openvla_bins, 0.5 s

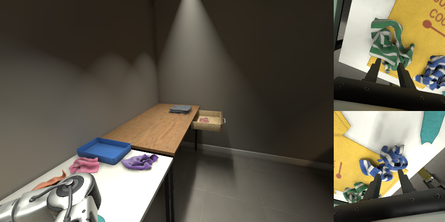R -443 459 210, 7 99 8, 92 -9 39, 41. L -570 541 -79, 7 96 28, 10 -29 95, 41. Base. Camera 1430, -3 -96 -29

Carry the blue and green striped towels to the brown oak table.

143 144 149 119 193 143 96 135 145 140 127 105 126 95 128 128 128
